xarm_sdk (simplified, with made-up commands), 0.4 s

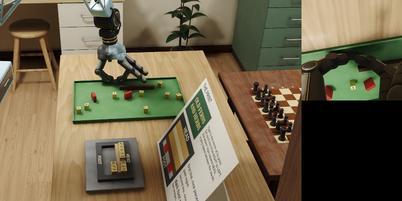R 528 437 25, 11 -1 -99, 99 -3 11, 11, tips 0 -19 159, 30 125 157, 0 16 161, -30 125 157. Camera 698 -1245 1030, -1 84 -55, 100 3 3
arm.set_servo_cartesian([527.9, 436.7, 24.6, 173.8, 0.2, 88.5])
arm.set_gripper_position(63)
arm.move_thumb(0.0, -18.7, 158.6)
arm.move_index(30.3, 124.7, 157.1)
arm.move_middle(0.0, 15.9, 160.9)
arm.move_ring(-30.3, 124.5, 157.1)

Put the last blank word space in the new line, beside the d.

arm.set_servo_cartesian([528.1, 436.8, 26.1, 173.8, 0.2, 88.6])
arm.set_gripper_position(0)
arm.move_thumb(0.0, -16.7, 156.6)
arm.move_index(30.3, 116.4, 164.1)
arm.move_middle(0.0, 10.3, 157.8)
arm.move_ring(-30.3, 113.0, 165.9)
